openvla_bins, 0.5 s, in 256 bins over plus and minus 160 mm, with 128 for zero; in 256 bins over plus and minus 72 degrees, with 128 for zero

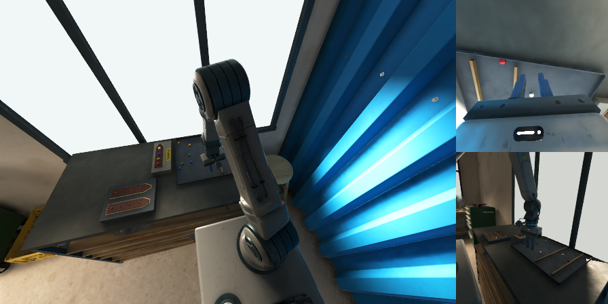R -74 87 820, 0 64 77, -89 34 -29, 26. Base. Camera 769, 0 -64 -77

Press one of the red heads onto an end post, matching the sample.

184 139 162 128 142 145 60 128 128 128
